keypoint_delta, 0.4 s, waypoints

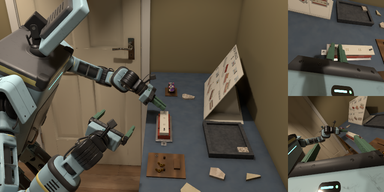R -93 574 872, 34 7 94, 88 34 -34, 110. L 94 732 1241, 77 61 -19, -24 0 -97, 11. Base. Camera 1662, 0 48 88, 100 0 0

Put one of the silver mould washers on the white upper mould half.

L503510498501499505499499496 B500500500
